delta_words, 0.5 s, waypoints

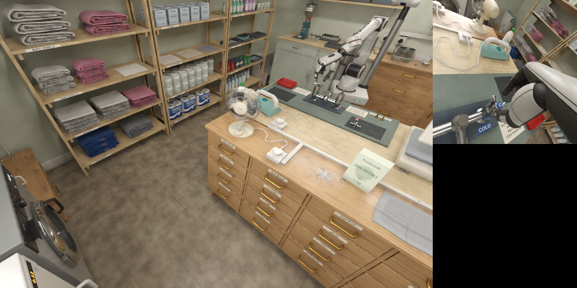R 808 607 1448, -5 100 -1, -100 -5 -4, 24, tips 21 35 177, 22 99 178, 9 61 105, -14 57 94, -30 55 85. Base. Camera 1662, 2 66 75, 100 -2 0

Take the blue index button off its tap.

R left 2 away 4 tipaway 0 open 1t500500500i500500500m500500500r500500499l500500500 B500500500
